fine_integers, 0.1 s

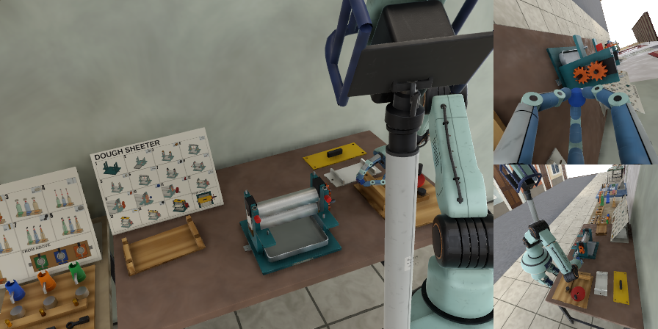R 414 -29 149, -17 90 -40, 77 38 51, 20, tips 0 -16 145, 17 10 146, -17 9 145. Base. Camera -491 597 978, 80 -21 -57, -31 -95 -10
41428,-2880,14927,-8569,-20524,-12115,2032,0,-1618,14511,1653,992,14564,-1662,925,14543,0,0,0

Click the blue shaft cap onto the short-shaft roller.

41212,-676,15009,-8418,-19221,-13979,2288,0,1233,12649,-1936,-1168,11458,2029,-1106,11547,2,1,0
